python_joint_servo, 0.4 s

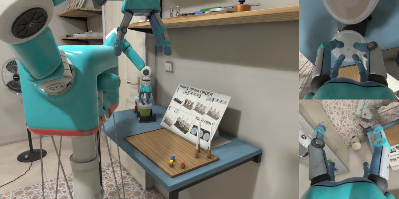R joints 110 92 -64 112 129 -115 -3, 301 -349 527, 0 0 -100, 54 84 0, 126, tips 0 -73 123, 72 0 123, 0 72 123, -72 0 123. L joints 46 118 -96 110 -77 42 61, 196 623 130, -3 1 -100, 41 91 0, 33, tips 0 23 121, 25 0 122, 0 -23 121, -20 0 120. Torso joints 575. Base. Camera 374 -874 549, -10 96 -25, 99 10 0
right.servo_j([1.924, 1.608, -1.119, 1.960, 2.250, -2.007, -0.047])
right.gripper.move(0.126)
right.move_thumb(0.000, -0.073, 0.123)
right.move_index(0.072, 0.000, 0.123)
right.move_middle(0.000, 0.072, 0.123)
right.move_ring(-0.072, 0.000, 0.123)
left.servo_j([0.806, 2.052, -1.668, 1.917, -1.342, 0.728, 1.067])
left.gripper.move(0.033)
left.move_thumb(0.000, 0.023, 0.121)
left.move_index(0.025, 0.000, 0.122)
left.move_middle(0.000, -0.023, 0.121)
left.move_ring(-0.020, 0.000, 0.120)
torso.move(0.575)
base.move(0.000, 0.000, 0.000)

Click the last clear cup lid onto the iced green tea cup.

right.servo_j([1.928, 1.594, -1.120, 1.955, 2.250, -2.008, -0.038])
left.servo_j([0.788, 2.009, -1.685, 1.886, -1.347, 0.691, 1.070])
left.gripper.move(0.018)
left.move_thumb(0.001, 0.006, 0.113)
left.move_index(-0.004, 0.001, 0.106)
left.move_middle(0.002, 0.002, 0.108)
left.move_ring(0.003, 0.001, 0.108)
